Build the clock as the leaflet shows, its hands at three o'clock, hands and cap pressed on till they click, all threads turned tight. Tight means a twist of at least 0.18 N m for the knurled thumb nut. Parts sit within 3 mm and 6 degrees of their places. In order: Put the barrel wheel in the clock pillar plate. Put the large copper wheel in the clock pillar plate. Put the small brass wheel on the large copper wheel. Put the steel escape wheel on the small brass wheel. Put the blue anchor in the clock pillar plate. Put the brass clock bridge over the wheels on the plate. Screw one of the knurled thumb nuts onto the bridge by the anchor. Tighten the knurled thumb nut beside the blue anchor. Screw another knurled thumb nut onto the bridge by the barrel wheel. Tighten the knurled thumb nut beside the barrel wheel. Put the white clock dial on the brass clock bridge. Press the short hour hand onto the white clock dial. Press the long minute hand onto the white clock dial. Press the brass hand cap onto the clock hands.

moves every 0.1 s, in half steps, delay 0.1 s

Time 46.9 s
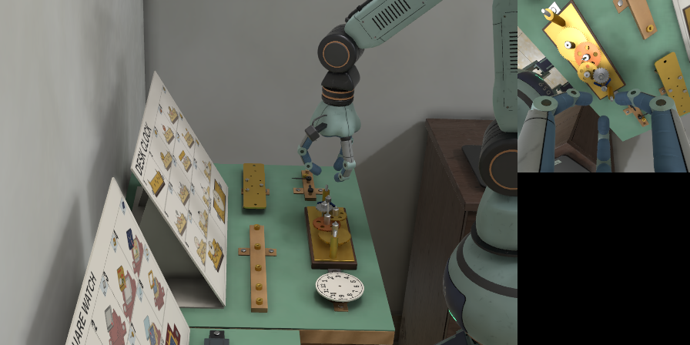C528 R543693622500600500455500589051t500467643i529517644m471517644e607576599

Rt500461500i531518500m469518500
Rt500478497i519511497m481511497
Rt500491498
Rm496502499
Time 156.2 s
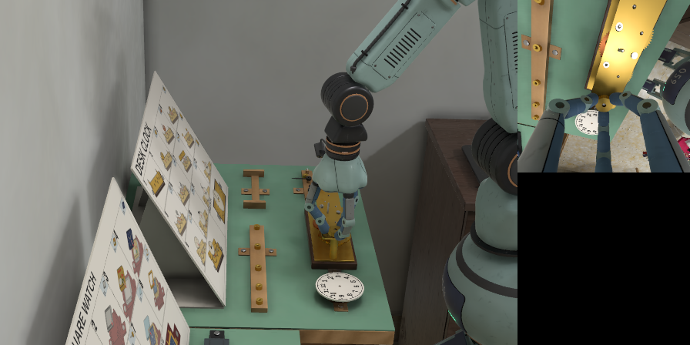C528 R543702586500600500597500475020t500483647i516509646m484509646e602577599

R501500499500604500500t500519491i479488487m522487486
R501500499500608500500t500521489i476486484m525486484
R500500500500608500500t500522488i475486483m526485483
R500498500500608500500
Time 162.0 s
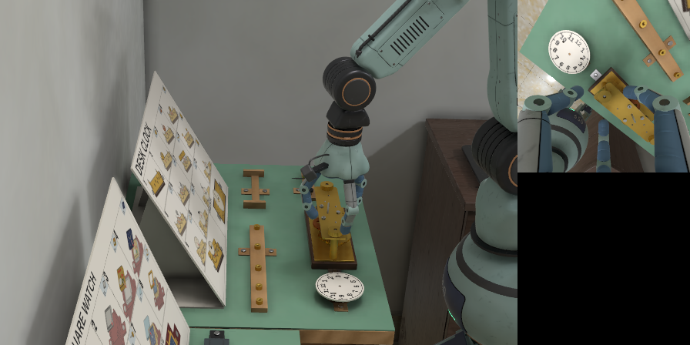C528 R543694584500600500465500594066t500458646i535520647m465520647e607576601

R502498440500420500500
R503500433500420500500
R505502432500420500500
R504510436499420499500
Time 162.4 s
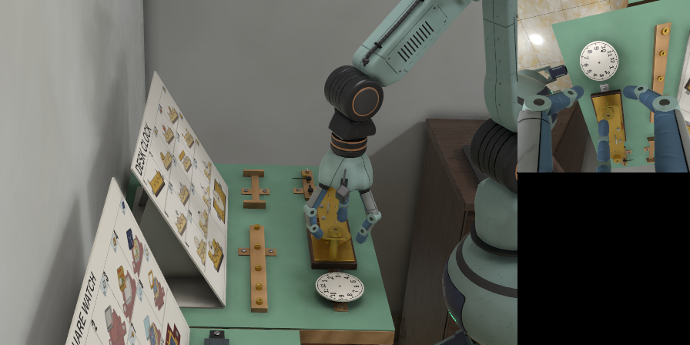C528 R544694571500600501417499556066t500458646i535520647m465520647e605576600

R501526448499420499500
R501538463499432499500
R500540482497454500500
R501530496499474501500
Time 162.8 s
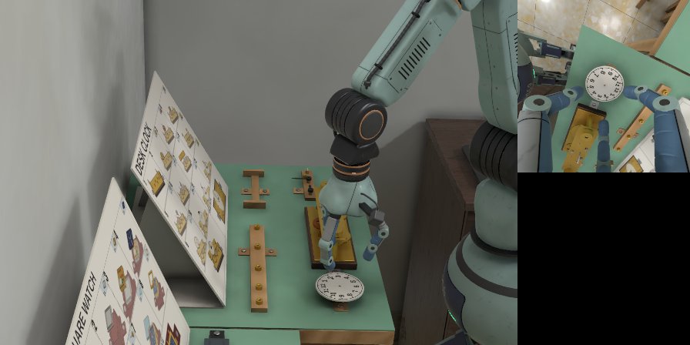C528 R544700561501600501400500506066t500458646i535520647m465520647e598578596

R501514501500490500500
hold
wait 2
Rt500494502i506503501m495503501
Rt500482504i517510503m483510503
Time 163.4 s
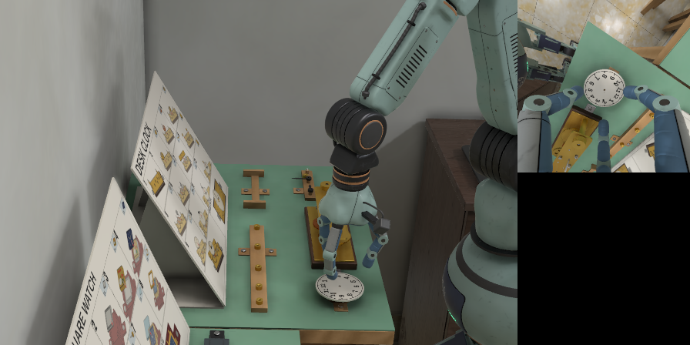C528 R544703561500600500400500498066t500458646i535520647m465520647e595579595

Rt500470502i528516502m473516502
Rt500468498i529517498m472516498
Rm480512497
Rt500489497
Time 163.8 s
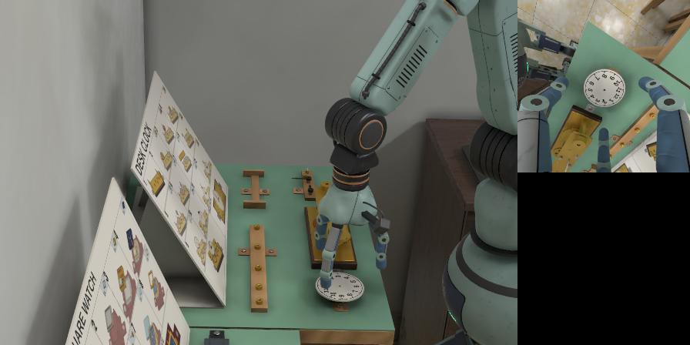C528 R544703561500600500400500498125t500429649i562535650m440535649e595579595

hold
hold
hold
R500512500t500506501i495497500m505497500
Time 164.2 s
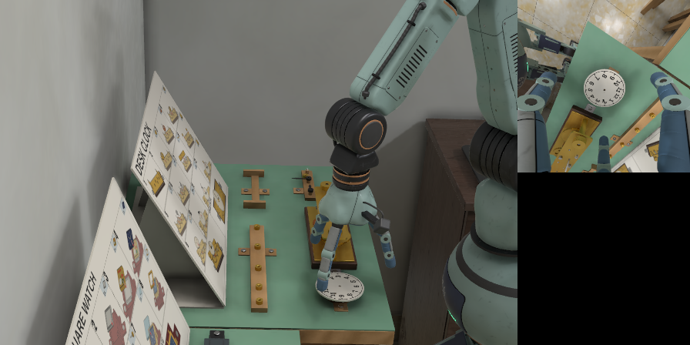C528 R544703561500600500400500498142t500418647i570541647m429541647e595579595

R500526500t500513500i490494500m511494500
R500534500t500512500i490494500
R501534499t500509499i491495499m508495499
R501532499t500506500i491495500m508495500
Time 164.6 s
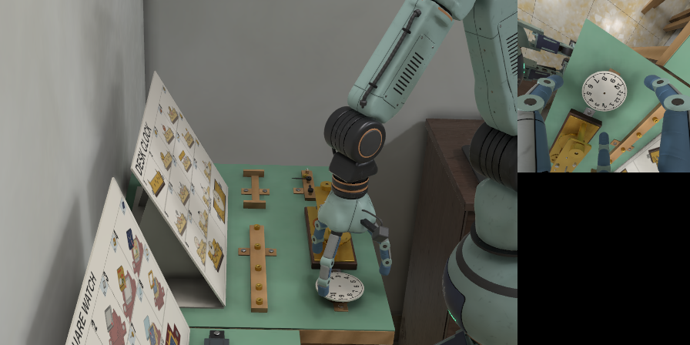C528 R544707561500600500400500498126t500430647i561535647m439536647e592580593

R500530500t500505500i490494500m509494500
R499524501t500505500i491495500m510494500
R500518500t500506500i496498500m503498500
R500510500t500507500i497498500m503498500
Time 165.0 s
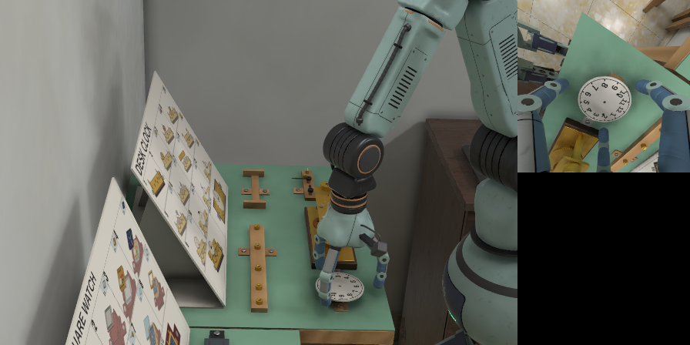C528 R544714561500600500400501498104t500437647i550529647m449530647e587582590

Rt500498500i497498500m503498500
Rt500505500i486492499m514492499
Rt500503500i499500500m502499500
Rt500505500i498499500m503499500
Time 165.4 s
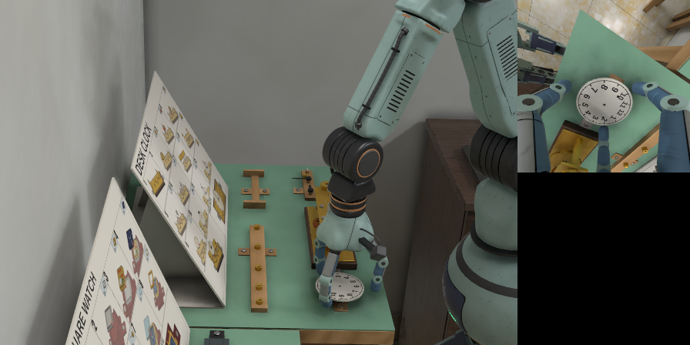C528 R544715561500600500400500498093t500440647i544526647m455526647e586582590

Ri506504500m494503500
Ri504502500m496502500
R500502500
hold
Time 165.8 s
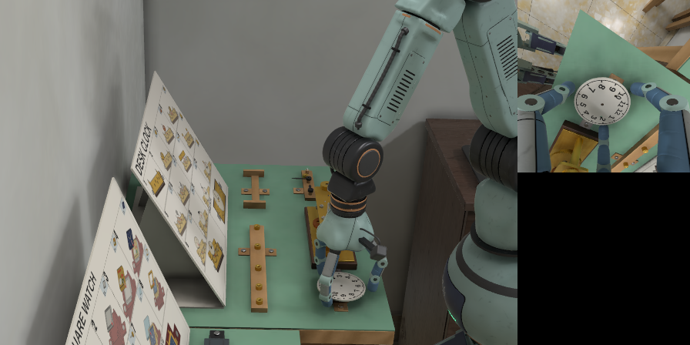C528 R544715561500600500400500498091t500445647i546527647m454527647e586582590

hold
hold
Rt500505500i496498500m504498500
hold
Ri496497500
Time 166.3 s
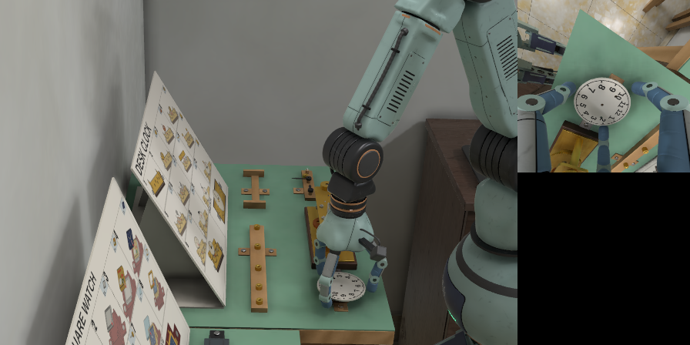C528 R544715561500600500400500498089t500448647i545526647m454526647e586582590

Rt500505500i496497500m504498500
Ri496497500m504498500
Rt500505500i496498500m504498500
Rt500502500i497499500m503498500
Rt500505499i493496499m507496499
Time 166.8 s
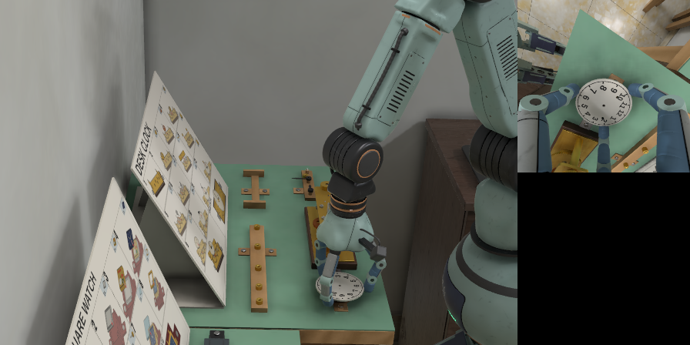C528 R544715561500600500400500498080t500452647i541524647m458525647e586582590

Rt500508498i488493498m512493498
Rt500509498i488493498
Rm512493498
hold
R500494500t500508499
R500484500
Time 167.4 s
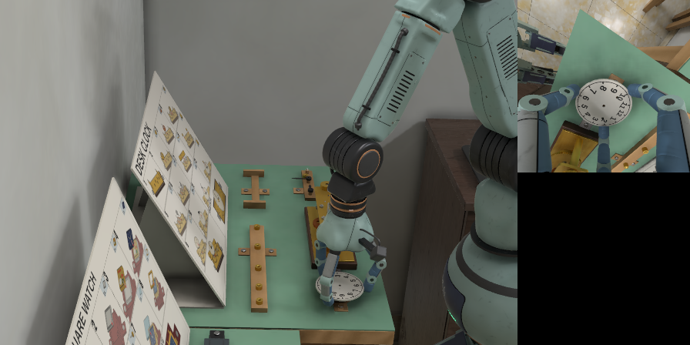C528 R544715561500600500400500498078t500453646i541523646m459524647e586582590

R500470500
R500458500
R500446500
R500432503
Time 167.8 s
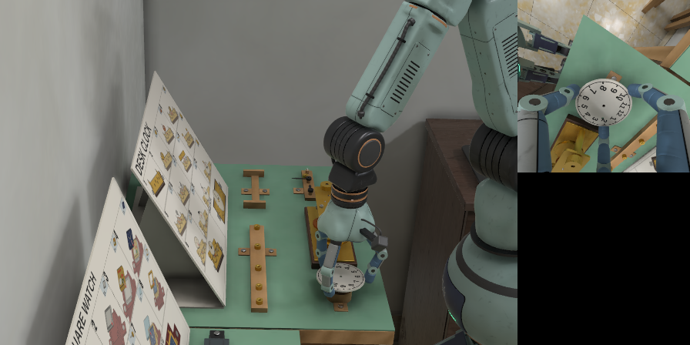C528 R544709561500600500400500498078t500453646i541523646m459524647e591580592

R501432517
R499442537
R495464557
R494482573
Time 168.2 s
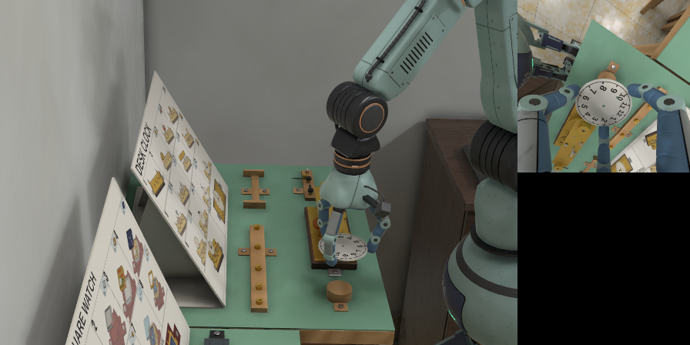C528 R544696565500600500400500498078t500453646i541523646m459524647e601577599

R495494587500500500500
R494498597
R494500602
R494500599
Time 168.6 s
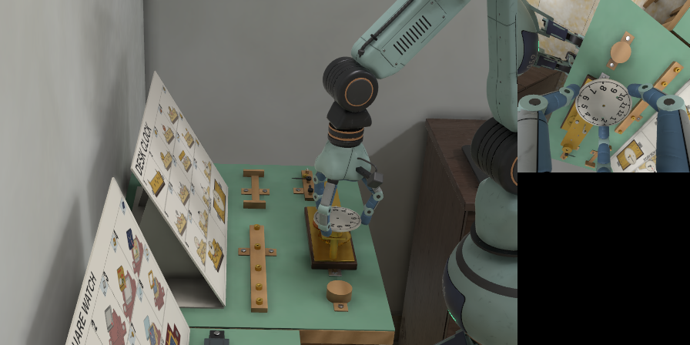C528 R543693583500600499400500498078t500453646i541523646m459524647e608576601

R494500588
R495502568
R497510545
R497520524
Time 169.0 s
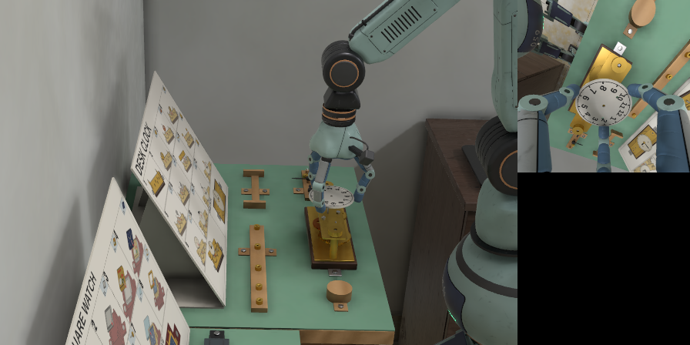C528 R542693602500600499400500498078t500453646i541523646m459524647e609576600

R498522509
R500512503
hold
hold
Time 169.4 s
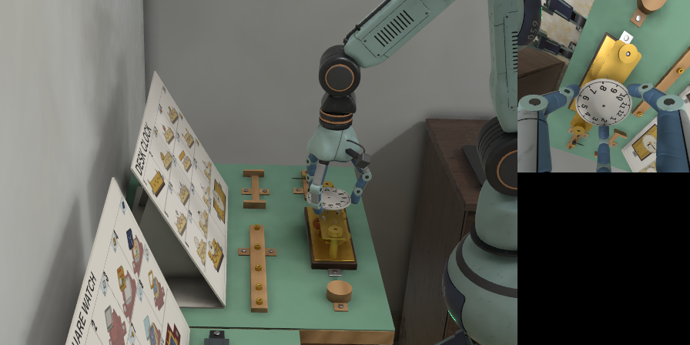C528 R541697605500600500400500498078t500453646i541523646m459524647e606576600

hold
R499504499500502500500
R499508499500504500500
R500512500
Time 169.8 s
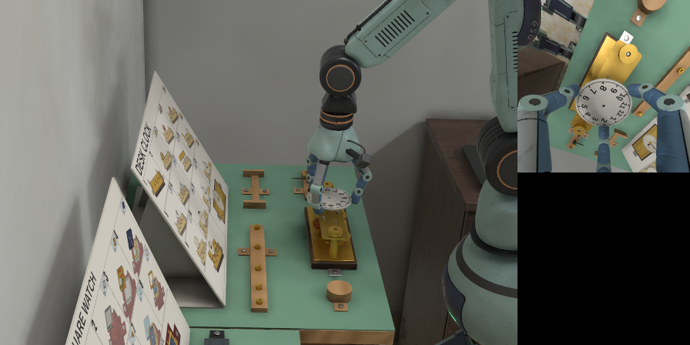C528 R541697605500600500400500499078t500453646i541523646m459524647e606576600

R500516500
R500518500
R500518500
R500516500
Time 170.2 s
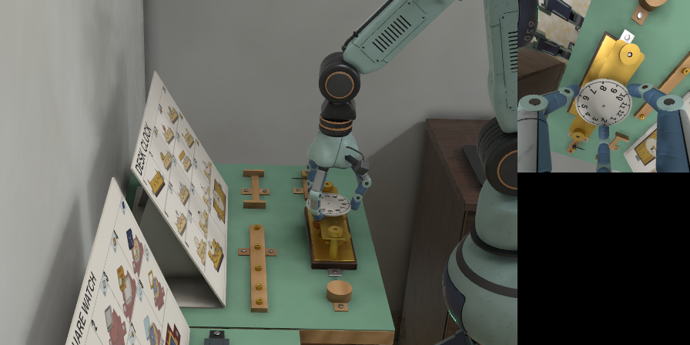C528 R541700605500600500400500500078t500453646i541523646m459524647e603577600

R501514499i488495498m511492498
R500508500
hold
hold
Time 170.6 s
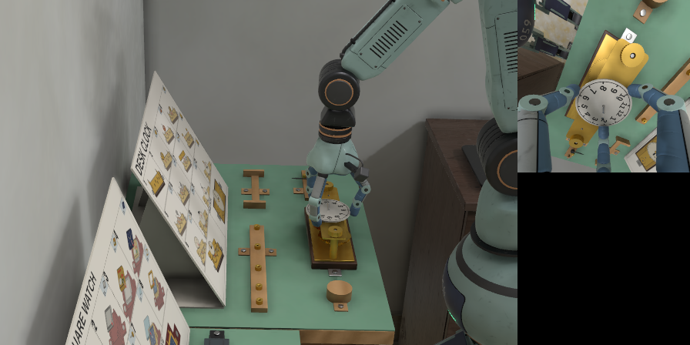C528 R541703605500600500400500500078t500453646i540524646m458524646e601577600

Rt500506500i491496499m509495499
Rt500502500i497498500m503498500
Rt500499500i501501500m499501500
Rt500497500i503502500m497502500
Rt500495500i504503500m496502500
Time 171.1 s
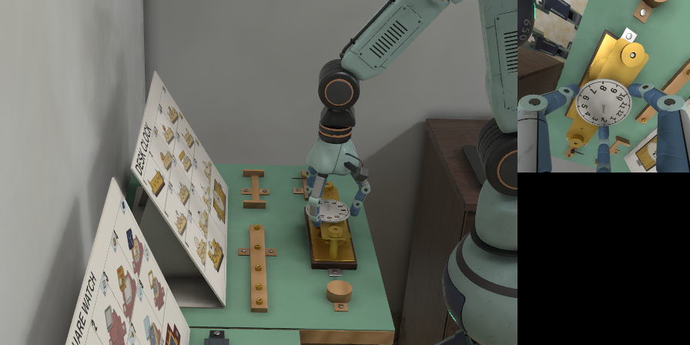C528 R541703605500600500400500500081t500452647i542524647m457525647e601577600

Rt500494500i505503500m495503500
Rt500496500m497502500
Ri502501500m499500500
hold
R500492500
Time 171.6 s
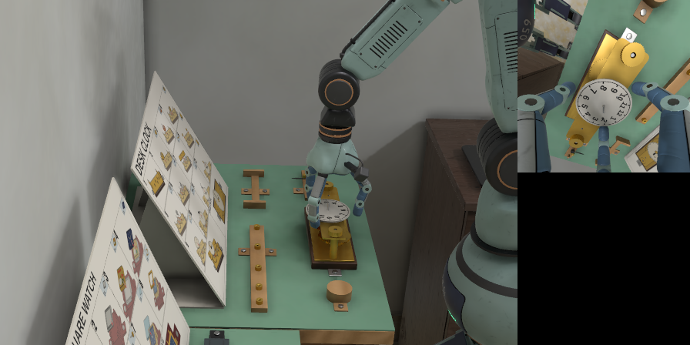C528 R541703605500600500400500500092t500446647i546527647m453527647e601577600

R500484500
R500476500
R500470500
R500468500
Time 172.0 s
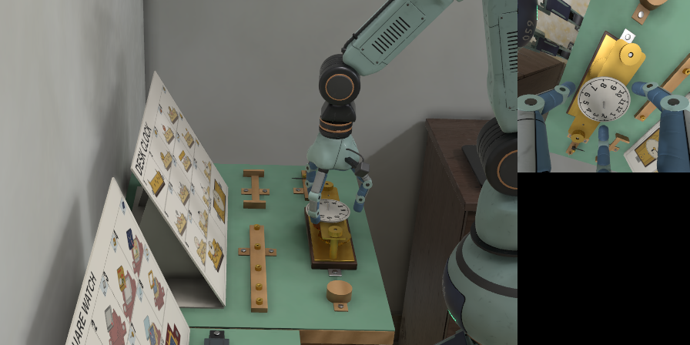C528 R541700605500600500400500500092t500446647i546527647m453527647e603577600

R500474500
R500486500
R500496500
hold
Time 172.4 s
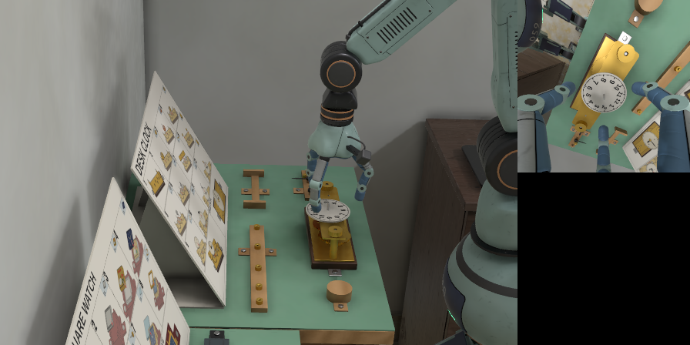C528 R541695605500600500400500500092t500446647i546527647m453527647e608576600

hold
R499490507500496500500t500506500i495497500m505497500
R497482519500492500500t500512498i490494498m510494498
R496488537500490500500t500512497i490494497m510494497
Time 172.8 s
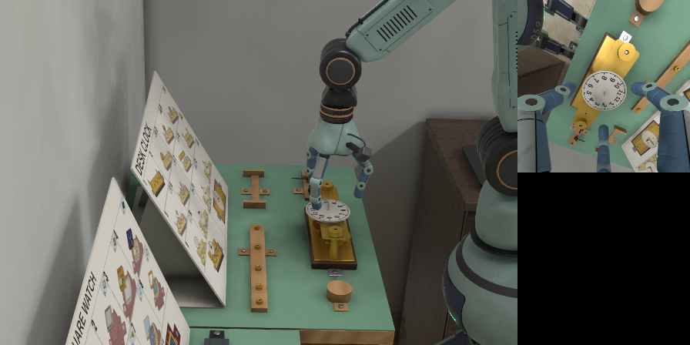C528 R541693606500600500400500498086t500449647i544526647m455525647e608576599

R492500554500488500500t500511493i490494492m511494492
R487506577500488500500t500511490i488493488m512493488
R485508594500490500500t500512490i490494490m511494490
R485510604501490501500t500509493i491494494m509495494
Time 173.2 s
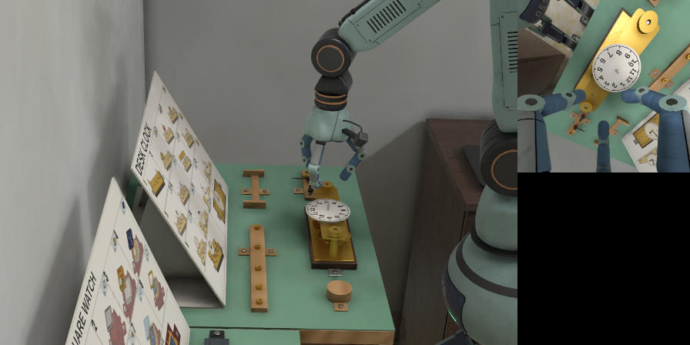C528 R539693620500600499401500490052t500465637i529517636m471516636e605576599

R485512604503488500500i492495498m508495498
R487516596503488500500t500503499i493496499m505497499
R488524583503490500500t500503500m505497500
R489542566501488501500t500505500i495497500m505498500
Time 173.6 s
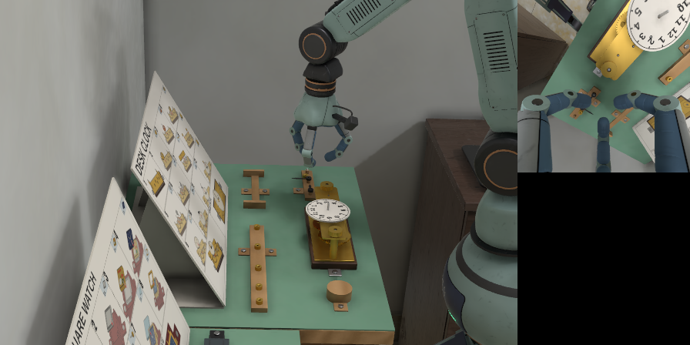C528 R536696641500600499402500481033t500473633i520511633m479512633e595579604

R493556544501488501500t500507500m504498500
R497554524503492500500t500505500
R498542509503494500500t500504500
R500524500t500500499i498499499m503498499
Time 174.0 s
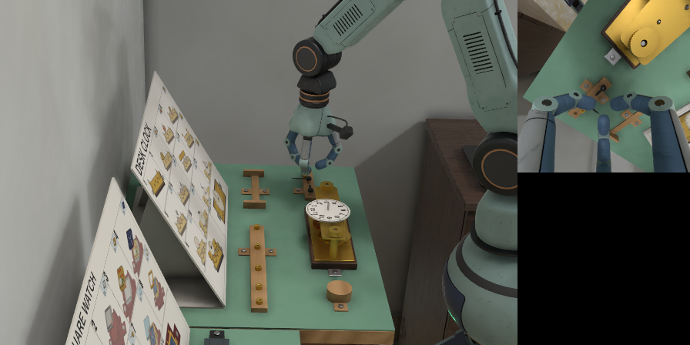C528 R535707650500600500403500474023t500479633i516509633m483510633e585583612

Rt500502498i495497497m505497497
R500500500500500500500t500501500i500501500m500500501
Ri502501501m498501501
R501502499
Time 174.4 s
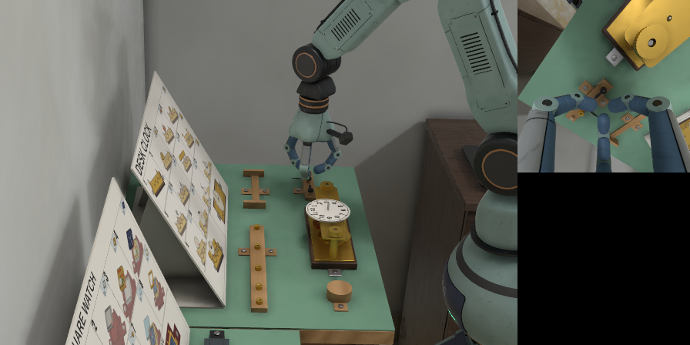C528 R535709650500600500404500473018t500481632i514508632m486508632e583584613

R507512495500498500500
R511524491
R509532492500498500500
R503532497500498500500
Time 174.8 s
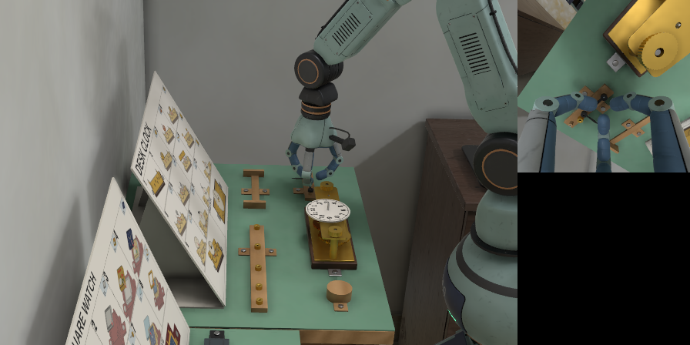C528 R536713649500600500404500472021t500481633i516509633m484509633e582584613

R500526500
R500518500
R500508500
hold
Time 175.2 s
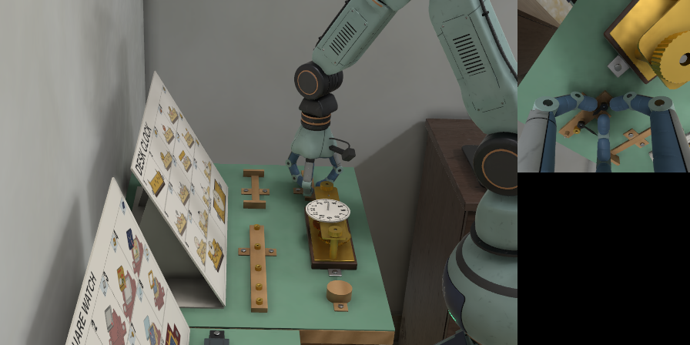C528 R536717648500600500404500471021t500481633i516509633m484509633e579586615

hold
R500500500t500505500i496498500m505497500
hold
Rt500505500i495498500
Rt500504500i495497500m505497500
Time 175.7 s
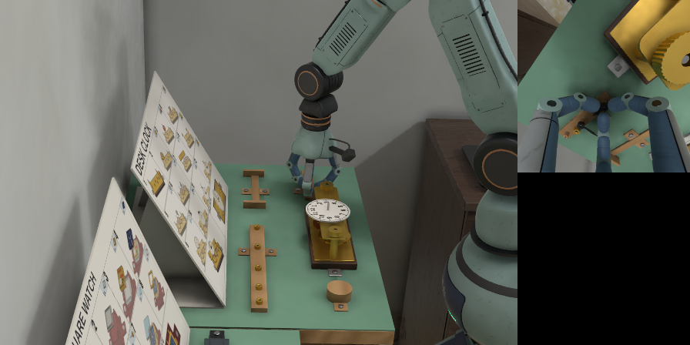C528 R536718648500600500404500471013t500486633i513508633m488507633e579587615

Rt500504500i496497500m505497500
Rt500504500i495497500m505497500
Rt500500499i499499499m501499499
Rt500503497i495497496m505497495
